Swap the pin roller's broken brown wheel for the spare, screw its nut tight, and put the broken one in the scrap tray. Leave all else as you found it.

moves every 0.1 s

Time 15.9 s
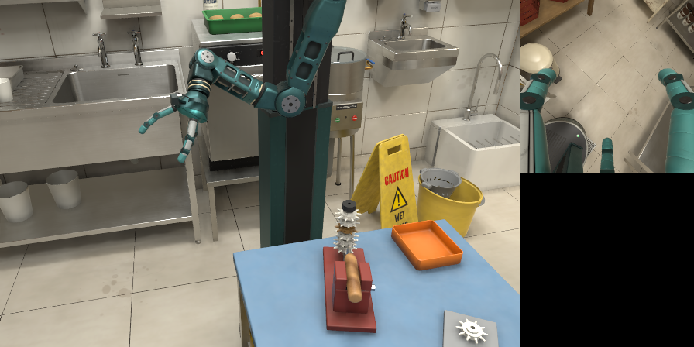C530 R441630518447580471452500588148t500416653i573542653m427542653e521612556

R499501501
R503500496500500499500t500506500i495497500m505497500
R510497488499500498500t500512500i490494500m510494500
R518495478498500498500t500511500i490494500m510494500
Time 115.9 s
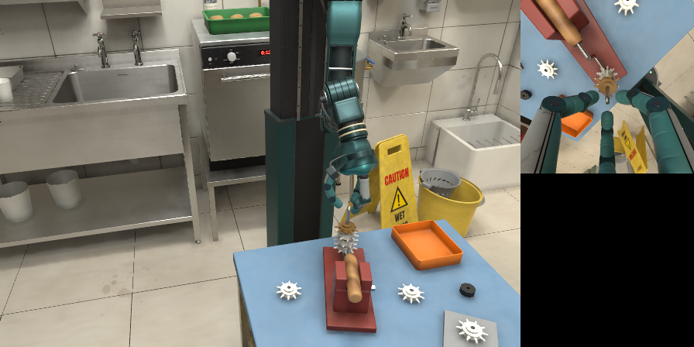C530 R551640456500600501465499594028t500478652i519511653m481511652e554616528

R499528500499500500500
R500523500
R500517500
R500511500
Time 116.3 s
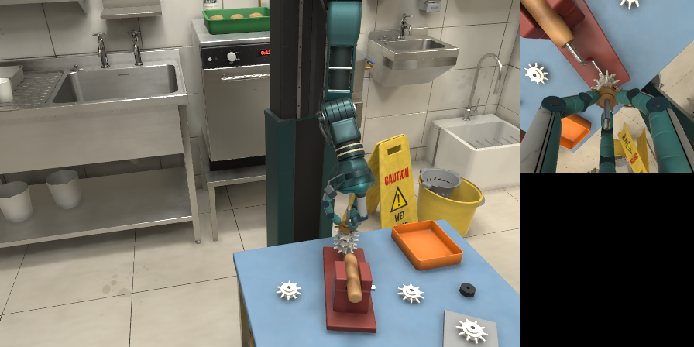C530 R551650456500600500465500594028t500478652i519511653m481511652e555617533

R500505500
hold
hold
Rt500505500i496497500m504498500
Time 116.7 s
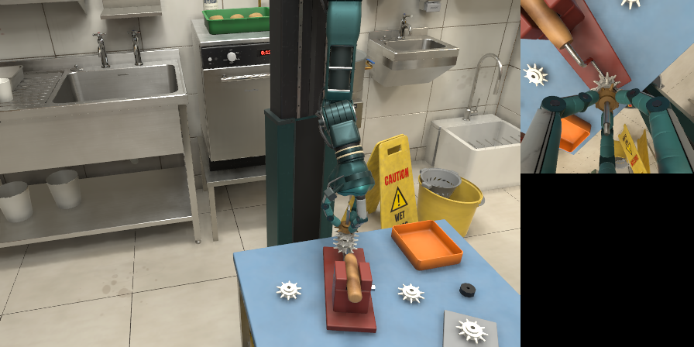C530 R551651456500600500465500594028t500478652i519511652m481511652e555617534

hold
Rt500505500i495497500m499500500
Rt500505500i495497500
Rt500500499i495497500
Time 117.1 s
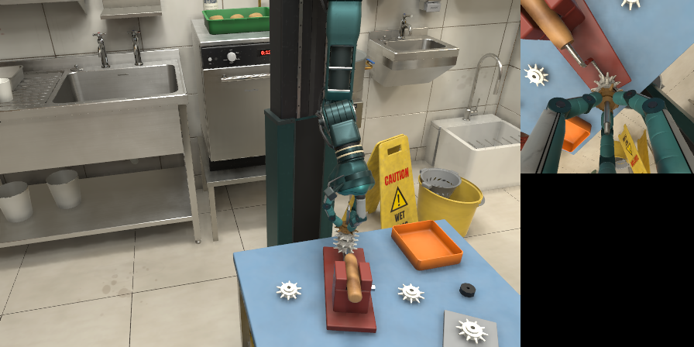C530 R551651456500600499465500594022t500483653i516509653m481511653e555617534

Rt500499500i497498500
R501503501t500504498i495497497m505497498
Rt500508497i492495495m509495496
Rt500509497i490494495m510494496
Ri490494495
hold
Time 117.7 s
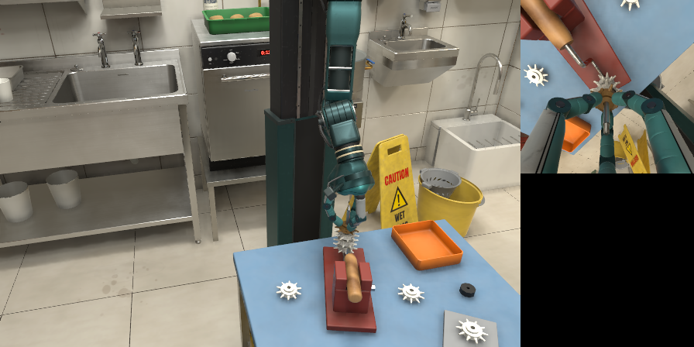C530 R550651456500600499465500594020t500483653i514508653m481511652e555617534

hold
Rt500511495i487493493m513492494
R501502501t500512495i486492492m514492493
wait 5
Rt500510495i488493493m513493494
Rt500504497i495497496m508496496
Rt500497499i502501499m502499499
Rt500495500i505503500m499500500
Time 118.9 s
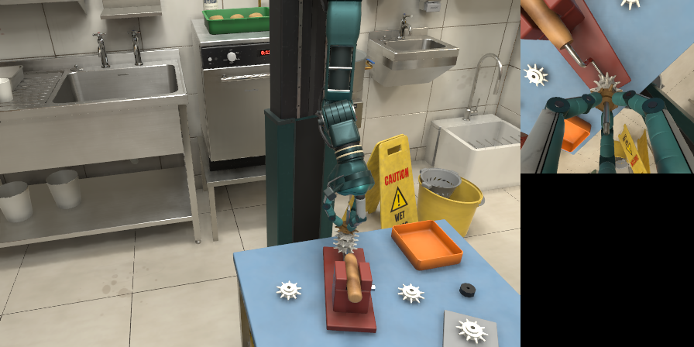C530 R550651456500600500465500594020t500483652i515508652m481511652e555617534

R501501500t500495501i505503501
Rt500496501
Rt500497501m499501501
Rt500499500
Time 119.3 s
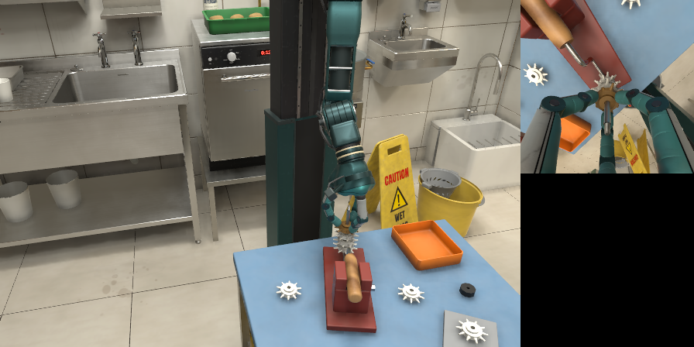C530 R551651456500600500465500594028t500477653i519511652m481511652e555617534

Rt500501500
hold
hold
hold
hold
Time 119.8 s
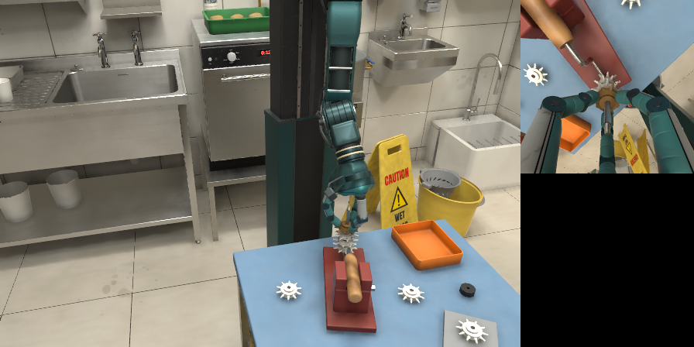C530 R551651456500600500465500594028t500478653i519511652m480511653e555617534

R500500500
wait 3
Rt500501500m501499500
Rt500505500i496498500m505497500
hold
